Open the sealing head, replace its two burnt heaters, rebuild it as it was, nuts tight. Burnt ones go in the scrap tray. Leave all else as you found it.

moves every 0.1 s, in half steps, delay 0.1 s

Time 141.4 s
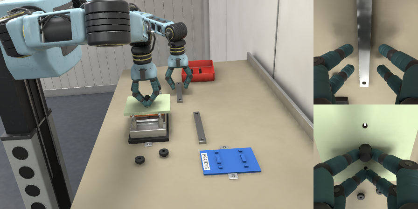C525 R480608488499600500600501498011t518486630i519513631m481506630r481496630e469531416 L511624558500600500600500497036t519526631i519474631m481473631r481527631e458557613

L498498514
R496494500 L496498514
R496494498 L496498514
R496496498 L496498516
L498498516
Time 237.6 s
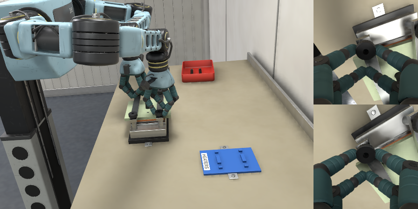C525 R494611474500600500428500570022t519481630i519519631m481506626r481495626e464538406 L468611511499600500583501444021t518519630i519481631m481495626r481506626e475554587

R509496478500660500500e492502490 L481496521500660498500
R503496476498660500500e490498488 L487498524500660498500
R497498476498660500500t500521491i501466482m500483490r500517490e487498482 L493496526500660500500
R491498476500660500500 L499496526500660500500
R487496478500662500500 L503496526500658500500
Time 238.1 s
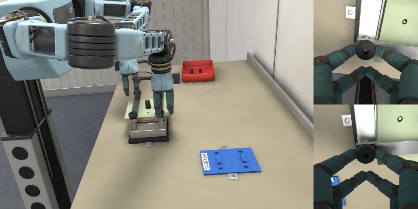C525 R495611469500600500530500595022t519481630i519519631m481506626r481495626e461538403 L466611516499600500487500401021t518519630i519481631m481495626r481506626e475549591

R481496481500662500500 L509496524500660500500
R476496485500662500500e485504482 L513496520500660500500
R474496489500660500500e486500486 L518496517500660500500
R472496495500660500500e488502488 L520496513500660500500
R472496501502660500500e490504490 L522496507498660500500
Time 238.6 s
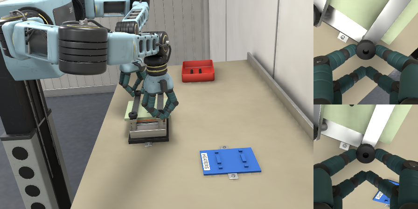C525 R491611466500600500597500526022t519481630i519519631m481506626r481495626e458539400 L468611519500600501410500457021t518519630i519481631m481495626r481506626e474546594

R474496507502662500500e496502496 L522496501498660500500
R476496511502662500500 L522496495498660500500
R477496517500662500500 L520496491498660500500
R483496524500662500500 L516496486498660500500e509478482
R487498524500662500500e512510512 L515496480500660500500
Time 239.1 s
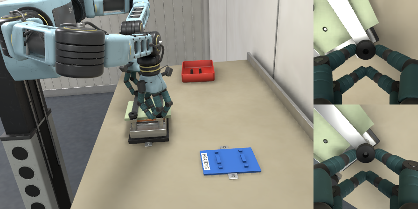C525 R486611468500600500558500419022t518481630i519519631m481506626r481495626e458540399 L474611519500600500428500569021t519519630i519481631m481495626r481506626e475541593

R489498520502636500500e510504510 L507496480500636500500
R488498512502588500500e508504510 L498496484500588500500
Re502502502 L490496490500544500500t500480492i500534481
Le502504498
hold
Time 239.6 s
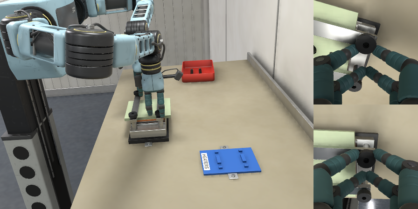C525 R487611471501600500502500400018t519484630i519518631m481506626r481495626e459541400 L477611517501600500479500598016t518516630i519484631m481495626r481506626e476538591

Rt499518492i501467482
Ri501467481
R492496500500500498500i501467481 L492496500500500498500
Ri501467481
Ri502467481
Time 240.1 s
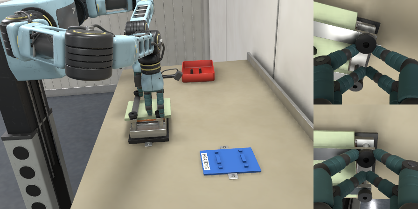C525 R488611471501600500501500400018t518483630i519518631m481506626r481495626e459541400 L477611517502600500480500598015t518515630i519484631m481495626r481506626e476538591

Ri502467482
Rt500516494i501471486m500485492r500514492 Lt501485493i500527485m500515491r500485491
Rt500507498i501487495m500494497r500506497 Lt500494498i500512495m500507497r500493497
Rt500499500i500501500m500501500r500499500 Lt500501500i500499500m500499500r500501500
Rt500497500i500503500m500504500r500496500 Lt500503500i500497500m500496500r500504500
R490498500t500496500i500504500m500505500r500495500 L490498500t500504500i500496500m500494500r500505500
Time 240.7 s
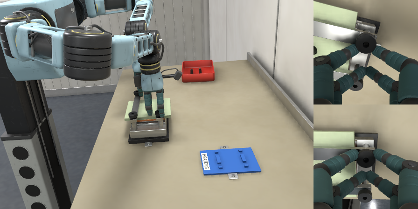C525 R487611471502600500501500400022t518482630i519520631m481507627r481494627e459541400 L477611516502600500480500598019t517517630i519482631m481494627r481507627e476538591

Rt500492500i500507499m500513502r500486502 Lt501509500i500492499m500486502r500513502
Rt500491500i500507499m500515503r500484503 Lt501510501i500491500m500484504r500515504
Rt500494501i500505500m500514504r500485504 Li500492500m500486504r500514504
Rt500499501i500501500 Lt501502501i500497500m500490503
Rm500505502 Li500501500r500505501
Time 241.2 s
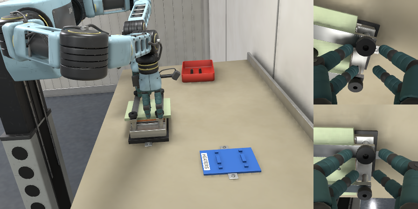C525 R486611471501600500501500400039t518472631i519527631m481523630r481477630e459541400 L476611516502600500480500598040t518528631i519472631m481478630r481523630e476539591

Rr500497501
R492486500500500502500 L492484500500500502500t500499500i500501500
R488470498m500501500 L488464500
R484446488500492502500 L489436518500488502500
R483426473500482502500 L495414542500472500500
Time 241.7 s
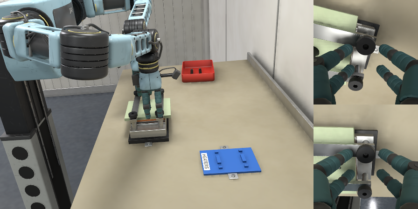C525 R486608470501600500501500400037t518473631i519527631m481526631r481474631e458540399 L476608516501600500480500598037t519527631i519473631m481474631r481526631e476537592

R477416451500466500500 L502404572500452500500r500501500
R470414429498452500500 L505404596500436500500
R463420411498440500500 L509408612500426500500
R459422403498434502500 L508410620500420502500
R459426399498432502500 L508414620500418502500
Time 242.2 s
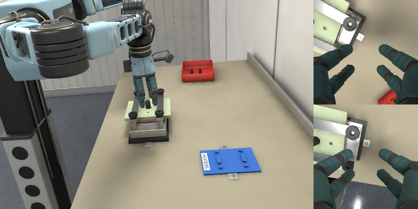C525 R481594460501600501524500403037t518473631i519527631m481526631r481474631e448536391 L477591530501600499451501587037t519527631i519473631m481474631r481526631e467531606

R459426397498430502500 L508416618502420502500e404482581
R459430399498432502500 L507428602502432500500
R461432405498434502500 L506444580502446500500
R466444419498446502500 L502464550502466500500
R474456437500458502500
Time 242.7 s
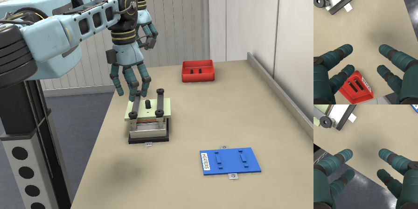C525 R473578439500600501568500427037t518473631i519527631m481526631r481474631e423535380 L478575553501600499414501550037t519527631i519473631m481474631r481527631e447528623

R483474459500472502500 L502492512502492500500
R493486478
R496494492498494500500
hold
hold
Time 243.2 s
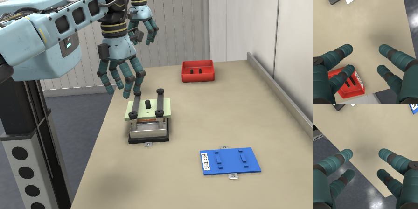C525 R471574432500600501579500439037t518473631i519527631m481526631r481474631e418535379 L479574555501600500411501545037t519527631i519473631m481474631r481527631e446528624

L496500500
hold
hold
hold
hold
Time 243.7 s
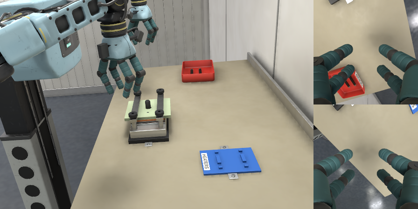C525 R471573432500600500579500438037t518473631i519527631m481526631r481474631e418535379 L479574555501600500411501545037t519527631i519473631m481474631r481527631e446528623

hold
hold
hold
hold
hold
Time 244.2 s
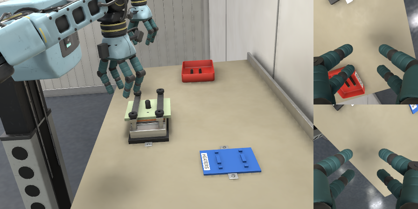C525 R471573432500600500579500438037t518473631i519527631m481526631r481474631e418535379 L479574555501600500411501545037t519527631i519473631m481474631r481527631e446528623

done
